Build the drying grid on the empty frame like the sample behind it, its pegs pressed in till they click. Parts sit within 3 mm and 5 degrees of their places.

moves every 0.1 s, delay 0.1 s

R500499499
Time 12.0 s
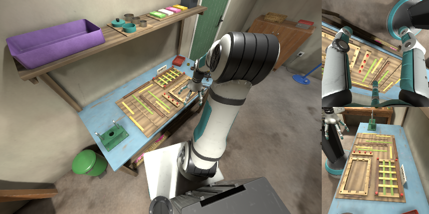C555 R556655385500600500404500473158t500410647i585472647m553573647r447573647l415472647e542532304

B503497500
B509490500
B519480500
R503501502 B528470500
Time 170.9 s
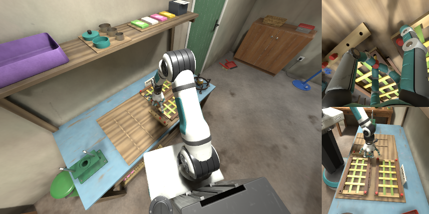C555 R493696398500600500572500570010t500487632i589471645m508511632r493510632l411471645e515557334

hold
R502500498
R502502497
R502502498
R502502499
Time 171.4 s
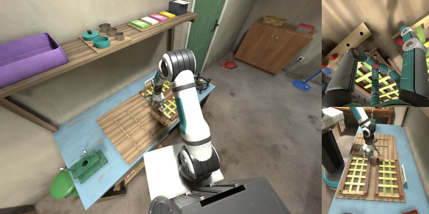C555 R493697397500600500572500570010t500487632i588471645m508511632r493510632l411471645e515557334

R501503500
R501504499
R501504499
R501504499
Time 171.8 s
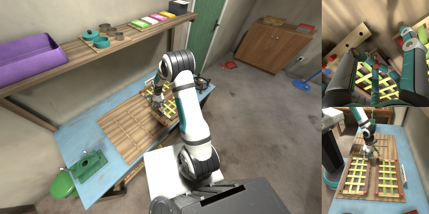C555 R493699397500600500572500570010t500487632i588471645m508511632r493510632l411471645e515558335

R501502500
R501501500
R500500500
hold
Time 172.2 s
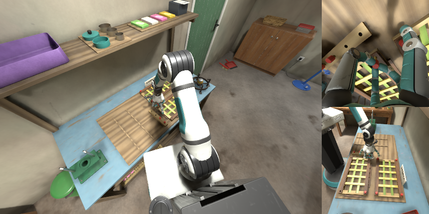C555 R493700397500600500572500570010t500487632i588471645m508511632r493510632l411471645e515559336

R501500500
R501501500
R501502500
R501503499
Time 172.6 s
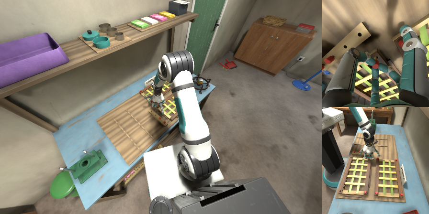C555 R493701398500600500572500570010t500487632i588471645m508511632r493510632l411471645e515559336

R501504499
R501505499
R501506499
R501506499
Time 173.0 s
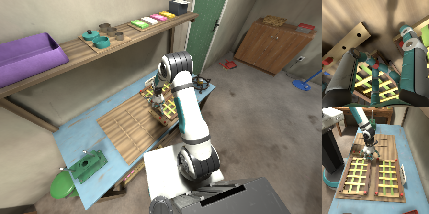C555 R493702398500600500572500570010t500487632i588471645m508511632r493510632l411471645e514560337

R501507499
R501507499
R501508499
R501508499
